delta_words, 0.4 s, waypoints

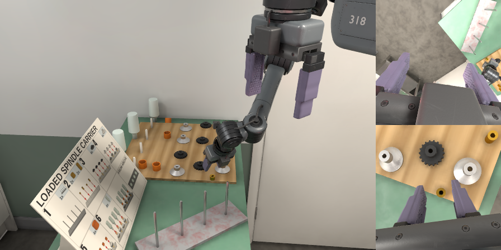R 79 662 922, -20 87 46, 92 0 40, 44. L 138 200 460, 0 100 0, -54 0 84, 94. Base. Camera 738, -1 47 88, 100 1 0

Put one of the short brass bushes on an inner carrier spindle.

R right 1 down 44 tipaway 0 L right 0 B500500500
